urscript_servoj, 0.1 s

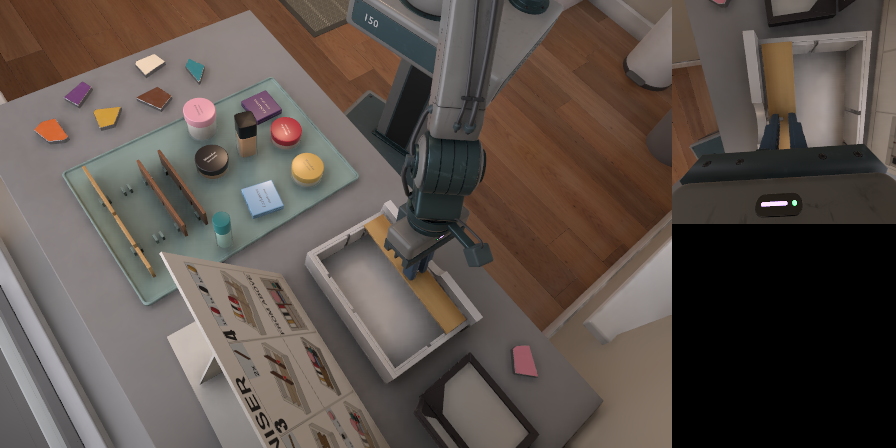R joints -16 44 17 97 -7 31 140, 558 296 69, 8 20 -98, 96 -29 2, 12. Torso joints 530. Camera 904 291 721, -44 -18 -88, -60 78 14
servoj([-0.2771, 0.7764, 0.2887, 1.6898, -0.1204, 0.5335, 2.4354])
rq_move(227)
set_torso([0.530])

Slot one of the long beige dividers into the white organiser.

servoj([-0.2664, 0.7918, 0.2885, 1.6611, -0.1198, 0.5484, 2.4202])
